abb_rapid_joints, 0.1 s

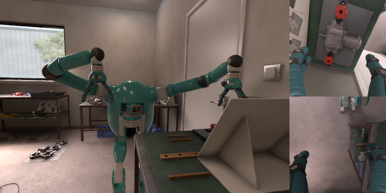R joints 129 81 -63 121 124 -105 -15, 369 -199 1083, 0 0 -100, 0 100 0, 126, tips 0 -75 146, 12 74 147, -12 74 147. L joints 113 100 -68 78 -78 108 -160, 475 516 1060, 2 -1 -100, -98 -22 -1, 126, tips 0 73 146, 12 -73 147, -12 -69 147. Torso joints 396. Base. Camera 1124 -63 1178, -98 15 -10, 15 99 2
T_ROB_R: MoveAbsJ [128.6,81.5,-63.2,120.7,123.7,-104.6,-15.2], vmax, fine, tool0;
T_ROB_R: g_MoveTo 126.1;
T_ROB_R: Set_thumb [0.0,-74.9,145.6];
T_ROB_R: Set_index [11.5,73.6,146.7];
T_ROB_R: Set_middle [-11.5,73.6,146.7];
T_ROB_L: MoveAbsJ [112.6,99.8,-67.8,78.3,-77.6,108.1,-159.7], vmax, fine, tool0;
T_ROB_L: g_MoveTo 126.1;
T_ROB_L: Set_thumb [0.0,73.1,145.7];
T_ROB_L: Set_index [11.5,-72.7,146.6];
T_ROB_L: Set_middle [-11.5,-69.4,147.1];
Set_torso [396.3];
Set_base [0.0,0.0,0.0];

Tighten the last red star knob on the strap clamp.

T_ROB_R: MoveAbsJ [128.7,81.5,-63.1,120.7,123.8,-104.7,-15.2], vmax, fine, tool0;
T_ROB_L: MoveAbsJ [118.2,99.9,-70.0,87.2,-73.7,109.7,-151.8], vmax, fine, tool0;
T_ROB_L: Set_thumb [0.0,74.4,145.6];
T_ROB_L: Set_index [11.5,-74.2,146.1];
T_ROB_L: Set_middle [-11.5,-74.3,146.3];
Set_base [0.2,0.0,0.0];
